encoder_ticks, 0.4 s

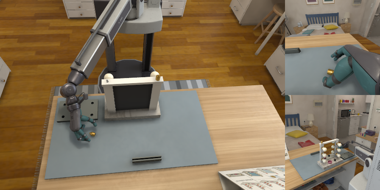R joints 26 76 202 52 -48 -20, 783 -193 53, 23 61 -76, 95 -32 3, 69, tips 16 4 122, 24 89 123, 6 86 123, -9 31 78, -19 32 70. Torso joints 638. Base. Camera 1184 1 973, -56 7 -83, 5 100 5
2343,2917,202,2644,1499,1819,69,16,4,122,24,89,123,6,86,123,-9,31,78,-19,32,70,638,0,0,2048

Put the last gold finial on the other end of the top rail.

2347,2899,194,2705,1530,1753,43,15,17,122,24,73,123,6,73,123,-9,31,78,-18,33,71,638,0,0,2048
